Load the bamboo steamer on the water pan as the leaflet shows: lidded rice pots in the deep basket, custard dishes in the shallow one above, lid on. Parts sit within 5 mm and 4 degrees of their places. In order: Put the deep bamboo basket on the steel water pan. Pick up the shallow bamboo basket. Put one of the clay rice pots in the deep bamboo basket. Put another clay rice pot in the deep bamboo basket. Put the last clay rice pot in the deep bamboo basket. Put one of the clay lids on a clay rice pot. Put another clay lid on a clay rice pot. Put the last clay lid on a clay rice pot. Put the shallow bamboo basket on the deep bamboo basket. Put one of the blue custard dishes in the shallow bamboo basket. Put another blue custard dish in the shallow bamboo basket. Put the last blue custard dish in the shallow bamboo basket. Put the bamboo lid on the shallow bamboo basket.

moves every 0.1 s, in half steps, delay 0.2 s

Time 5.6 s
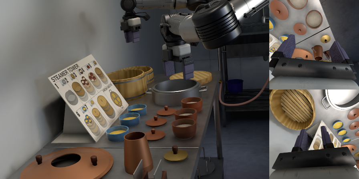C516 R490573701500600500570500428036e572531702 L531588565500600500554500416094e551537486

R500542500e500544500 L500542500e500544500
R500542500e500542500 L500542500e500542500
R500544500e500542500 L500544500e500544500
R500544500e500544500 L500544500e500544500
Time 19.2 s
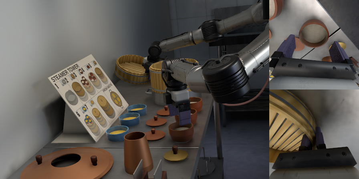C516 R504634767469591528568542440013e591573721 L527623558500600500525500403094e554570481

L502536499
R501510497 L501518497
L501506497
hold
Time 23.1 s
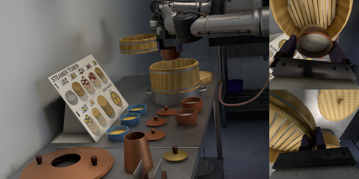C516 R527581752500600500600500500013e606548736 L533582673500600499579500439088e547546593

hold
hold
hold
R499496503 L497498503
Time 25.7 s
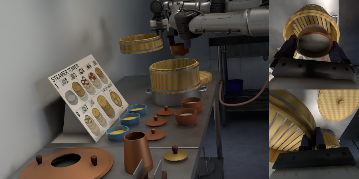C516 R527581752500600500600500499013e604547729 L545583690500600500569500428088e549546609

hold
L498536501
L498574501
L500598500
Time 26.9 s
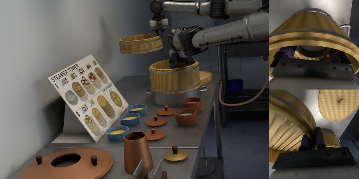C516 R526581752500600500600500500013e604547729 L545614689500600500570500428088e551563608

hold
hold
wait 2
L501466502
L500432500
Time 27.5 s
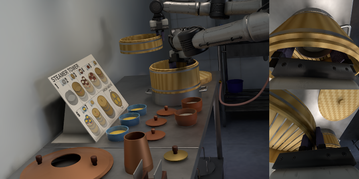C516 R526581752500600500600500500013e604547729 L545614689500600500570500428094e551563608

L499406498
L497404491500502500500
L495420466500506500500e463460464
L494446437500512500500
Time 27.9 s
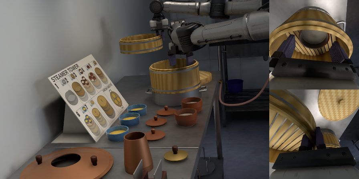C516 R526581752500600500600500500013e604547729 L545599689500600500569500428094e548555607

L489472411500514500500
L487492397497514499500
L488504392497516499500
L490508392499516498500e450516399
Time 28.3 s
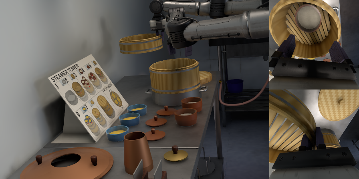C516 R526581752500600500600500500013e604547729 L543589675499600501563501423094e536553591

L490508392499516498500e455508397
L488506392500514500500
L488506392498514501500
L488510392497516499500
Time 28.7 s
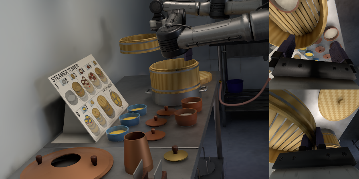C516 R526581752500600500600500500013e604547729 L541590652499600500554501416094e526556570

L489524398499516498500
L488540401499516498500
L489554409497516499500
L491564415497516499500
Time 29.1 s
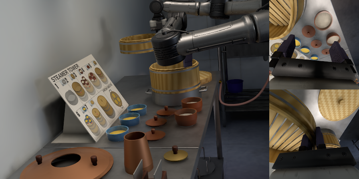C516 R526581752500600500600500500013e604547729 L539593630499600501544501410094e523560548

L492570418500514500500
L490570419500514500500
L490570419500514500500e519522412
L491568421500514500500e522514419
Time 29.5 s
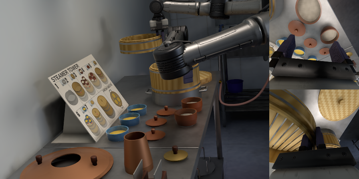C516 R526581752500600500600500500013e604547729 L537607612499600500534501406094e525567529

L491562429500510500500
L494550443498506501500
L498528467
L499508490500502500500
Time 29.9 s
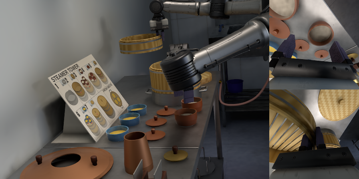C516 R526581752500600500600500500013e604547729 L535620596499600500526501403094e530570513

hold
hold
L500528500
L501554502
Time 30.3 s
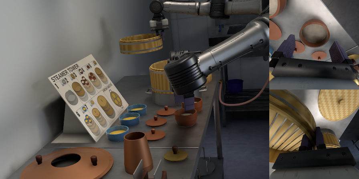C516 R526581752500600500600500500013e604547729 L535623593499600500524500403094e531570512

L503554501
L501536502
L498516501
hold
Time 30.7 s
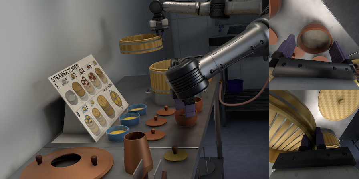C516 R526581752500600500600500500013e604547729 L536632593500600500524500403094e532575513

hold
L500500500500500500481
hold
hold
hold
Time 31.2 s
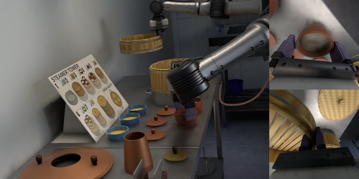C516 R526581752500600500600500500013e604547729 L535633593499600500524500403094e532575513

hold
hold
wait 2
L497476505
L497450511500502500500
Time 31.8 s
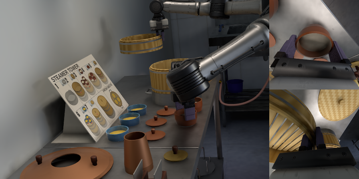C516 R526581752500600500600500500013e604547729 L535633593499600500524500403086e532575513

L494424527500508500500
L493412542500512500500e475458538
L490408558500514500500e471456554
L488414567500516500500e473458566
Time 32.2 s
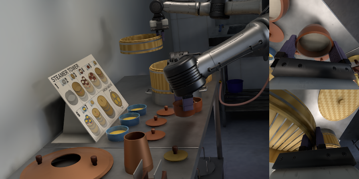C516 R526581752500600500600500500013e604547729 L535619598499600500520500402086e529570517

L489422575500516500500e476462575
L488426578500514500500e481462582
L488426580500514500500e485462583
L488426580500516500500e490462577
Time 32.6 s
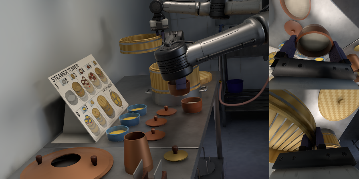C516 R526581752500600500600500500013e604547729 L532603613500600500509500400086e524561532

L487428580500516500500e494460578
L487432582500516500500e499460580
L485446589501516502500e505464585
L485460595503516501500e511468589
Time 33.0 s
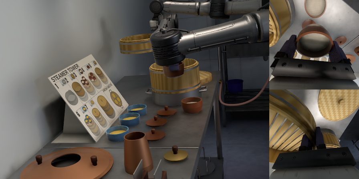C516 R526581752500600500600500500013e604547729 L530588630500600499497499400086e522553550

L485478602500514500500
L484490604500514500500
L483496607501516502500
L483498607503516501500
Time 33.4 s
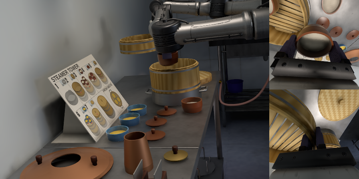C516 R526581752500600500600500500013e604547729 L527582651500600499486499401086e526548571

L483500607503514501500
L482500605501514502500
L483500594501510502500
L487500576501506502500
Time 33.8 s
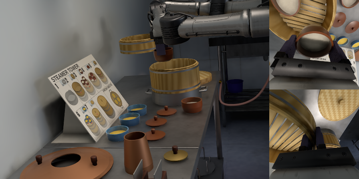C516 R526581752500600500600500500013e604547729 L523582673500600499475499403086e537545594

L491500543
L497500516
hold
hold
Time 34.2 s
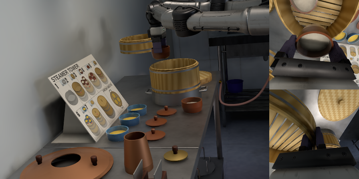C516 R527581752500600500600500500013e604547729 L522582684500600500472499404086e546543606

hold
L498498501
L498518501
L496554501
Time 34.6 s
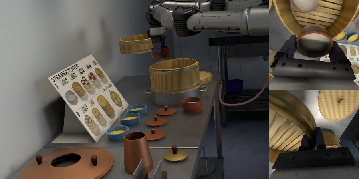C516 R526581752500600500600500500013e604547729 L521582684500600500472500404086e546543606

L499586503
L501600502e506550498
L500594500e506546498
L498580501e511542501
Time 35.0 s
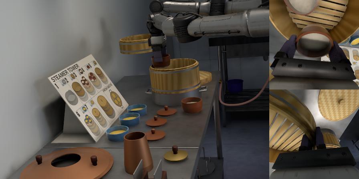C516 R526581752500600500600500500013e604547729 L521598684500600500472499404086e547552607

L498562501e511530507
L499542503
L499524503500500500510
hold
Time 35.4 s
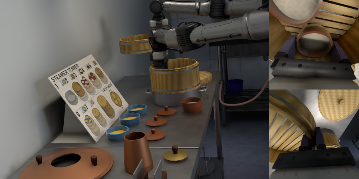C516 R526581752500600500600500500013e604547729 L521613684500600500472499404086e549559608

hold
hold
hold
hold
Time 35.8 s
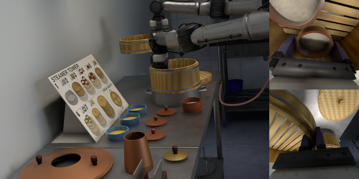C516 R526581752500600500600500500013e604547729 L521614684500600500473499404094e550559608

hold
L500500500
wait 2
L500466500
L500428500
L498400501
L501398496500502500500
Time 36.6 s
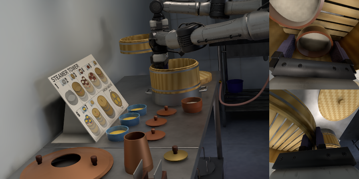C516 R527581752500600500600500500013e604547729 L521609684500600500473499404094e548556607

L510410478500508500500
R500498500 L519430456500514500500e448470439
L529464427500518500500e434490410
L539494407499518498500e433508394
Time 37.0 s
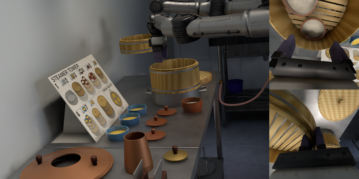C516 R526581752500600500600500500013e604547729 L523590681499600500469500405094e541547600

L544512397499518498500
L544516397499520498500
L544516397499520498500
L544516397497520499500
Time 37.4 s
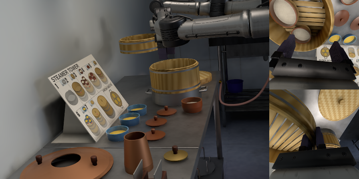C516 R526581752500600500600500500013e604547729 L531588662499600500457500410094e529550578

L545522399497520499500
L542534404499520498500
L534560424499520498500
L524586444497520499500e499542452
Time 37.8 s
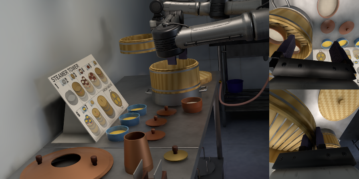C516 R526581752500600500600500500013e604547729 L540591641499600500444500417094e524555559

L517604463497520499500
L511604475499518498500
L508596480499514498500
L505580484500510500500
